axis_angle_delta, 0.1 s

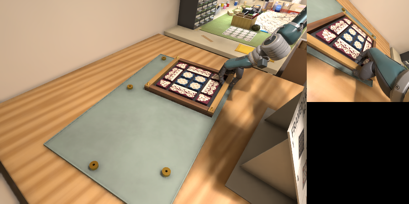R 320 -360 39, 5 1 -100, 98 -21 4, 16, tips 15 31 124, 24 62 125, 7 62 125, -10 42 56, -22 42 51. Base. Camera 407 396 522, 23 -71 -66, -94 -34 3

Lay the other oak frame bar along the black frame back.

position: -0.1 0.1 -0.1; rotation: 0.97 -0.24 -0.07 0.4; gripper: 0.1; thumb: 0.3 2.8 -1.1; index: -0.2 -1.4 -0.5; middle: -0.2 -1.4 -0.6; ring: 0.0 -0.1 0.1; little: 0.0 0.0 0.0
base: 0.0 0.0 0.0
